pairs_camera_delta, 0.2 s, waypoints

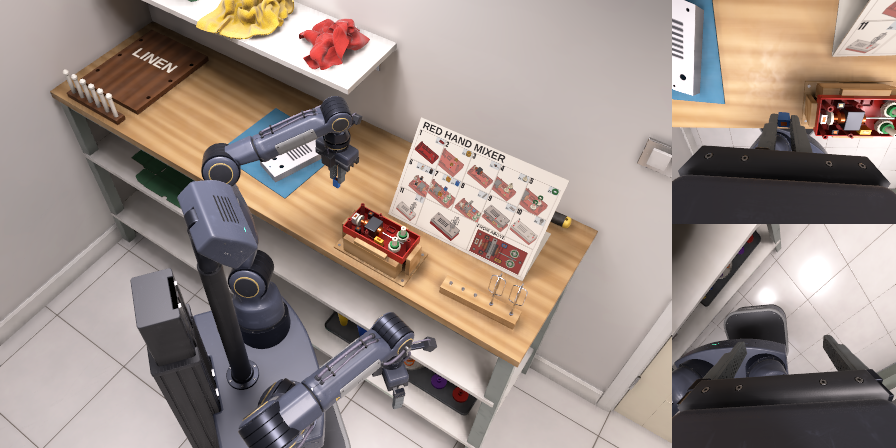R 121 362 1515, 2 62 79, 29 75 -59, 110. L 4 -129 1765, 1 61 79, 76 51 -41, 17. Base. Camera 1484, -2 -62 -79

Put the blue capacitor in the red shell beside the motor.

R: position x=+0 y=+0 z=+0 rotation rx=-0.2 ry=-0.3 rz=-0.4 | L: position x=+126 y=+71 z=-55 rotation rx=-0.1 ry=-1.0 rz=-1.5 grip=-7 | base forward=+1 left=+0 turn_left=+0.0
